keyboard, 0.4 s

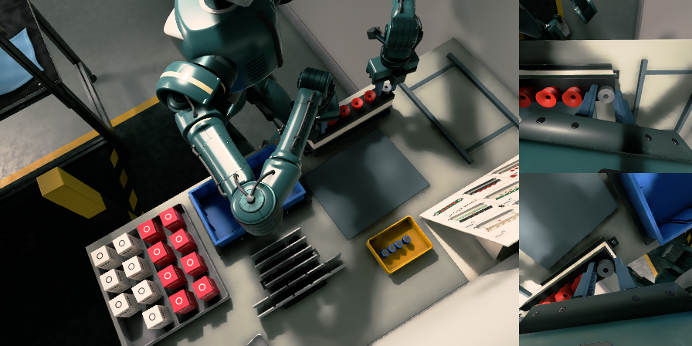R 29 918 482, 0 100 0, -99 0 -11, 32. L 223 915 592, 1 100 0, 96 -1 28, 29. Base. Camera 1028, -12 92 37, 99 13 0

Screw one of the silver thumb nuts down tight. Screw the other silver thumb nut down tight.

R> e2 z4 L> e2 z7
